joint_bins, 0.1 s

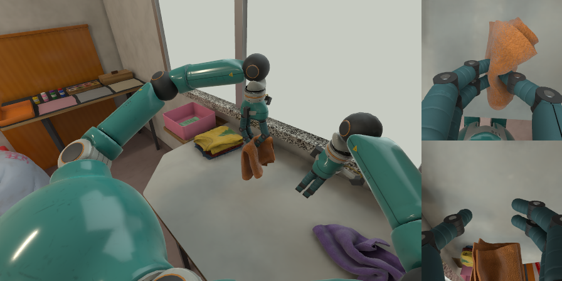R joints 119 75 -65 92 -71 84 41, 581 -181 127, 7 33 -94, -99 -9 -10, 49, tips 0 -33 145, 12 32 146, -12 33 146. L joints 144 42 -80 73 -69 100 -24, 555 12 198, 0 0 -100, 4 -100 0, 5, tips 0 17 146, 12 -5 147, -12 -5 148. Torso joints 274. Base. Camera 106 -361 598, 49 67 -56, 77 -64 -8

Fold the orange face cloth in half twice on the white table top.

128 128 128 128 128 128 128 100 128 128 128 128 128 128 128 128 128 128 128 128 128 128 128 128 0 128 128 128 128 128 128 128 128 128 128 128 138 128
